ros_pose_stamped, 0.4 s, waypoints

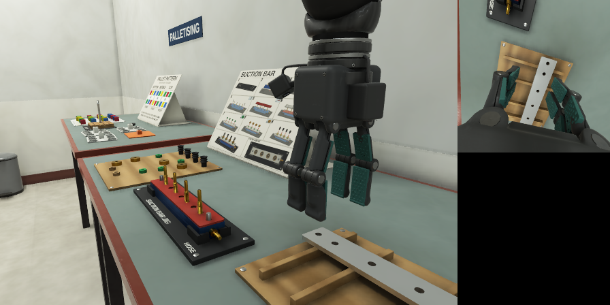R 718 -472 883, 0 1 -100, 100 -10 0, 62. Camera 422 -679 1019, 57 79 -24, 81 -59 -2
pose: {position: {x: 0.7175, y: -0.4721, z: 0.8828}, orientation: {x: -0.740, y: -0.672, z: -0.002, w: 0.002}}
gripper: {position: 0.0623}

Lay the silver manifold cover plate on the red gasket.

pose: {position: {x: 0.7352, y: -0.5411, z: 0.8543}, orientation: {x: -0.741, y: -0.672, z: -0.001, w: -0.001}}
